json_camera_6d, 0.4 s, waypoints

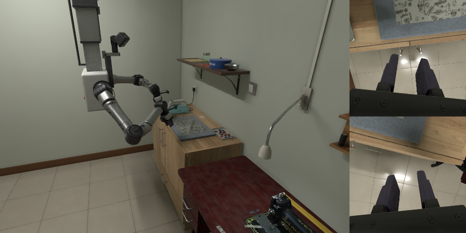R -39 58 1572, 35 78 51, 67 17 -72, 33. L -118 -101 1876, 38 82 42, 5 44 -90, 32. Base. Camera 1608, 0 -93 -38
{"right": {"position": [-0.039, 0.058, 1.572], "rotation": [0.654, -0.598, 0.463, 0.670, 0.174, -0.722], "gripper": 0.033}, "left": {"position": [-0.118, -0.101, 1.876], "rotation": [0.923, -0.361, -0.129, 0.047, 0.440, -0.897], "gripper": 0.032}, "base": [0.000, 0.000, 0.000]}

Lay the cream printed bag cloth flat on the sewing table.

{"right": {"position": [0.047, 0.055, 1.677], "rotation": [0.746, -0.664, 0.055, 0.377, 0.353, -0.856], "gripper": 0.033}, "left": {"position": [-0.048, -0.043, 1.918], "rotation": [0.766, -0.643, 0.007, 0.310, 0.360, -0.880], "gripper": 0.032}, "base": [0.000, 0.000, 0.000]}
